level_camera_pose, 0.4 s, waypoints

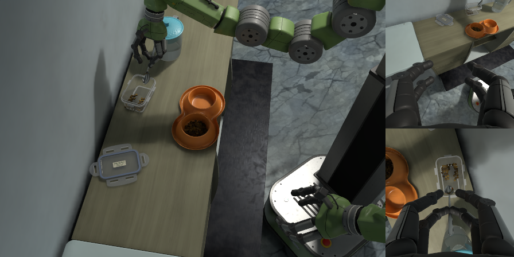R -153 989 956, -19 94 -27, -90 -5 44, 22, tips 18 -19 146, 18 19 147, -18 6 143, -18 -7 142. L 230 901 380, -60 69 40, 56 1 83, 64, tips 18 40 147, 18 -40 147, -18 -40 146, -18 40 146. Camera 1128, 0 82 57, 100 0 0
R462747489481594473410495544022t500500500i500500500m500500500r500500500 L557725345440569540556501583064t500500500i500500500m500500500r500500500

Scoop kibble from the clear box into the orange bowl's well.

R461758485481595474410494543022t500500501m500482489r500518489 Lt500499500m500499500r500501500
